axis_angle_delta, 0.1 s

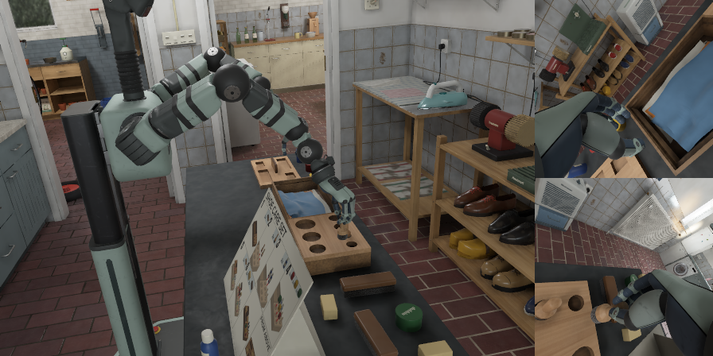R 577 -366 161, 0 -2 -100, 56 -83 1, 6, tips 12 29 104, 17 45 105, 3 50 105, -10 42 102. L 555 130 182, -21 1 -98, -98 4 21, 36, tips 13 -15 105, 18 -63 105, 4 -64 105, -11 -64 102. Base. Camera 227 -1350 728, 14 91 -39, 98 -19 -8

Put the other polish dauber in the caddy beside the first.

right position: 1.4 0.9 -0.2; rotation: -0.05 -0.03 1.00 7.8; gripper: 0.0; thumb: 0.1 1.6 -0.6; index: -0.1 -0.9 -0.4; middle: 0.1 -0.8 -0.4; ring: 0.0 0.0 0.0
left position: 0.0 0.0 0.0; rotation: -0.53 -0.85 -0.02 0.1; gripper: 3.6; thumb: 0.0 0.0 0.0; index: 0.0 0.0 0.0; middle: 0.0 0.0 0.0; ring: 0.0 0.0 0.0
base: 0.0 0.0 0.0
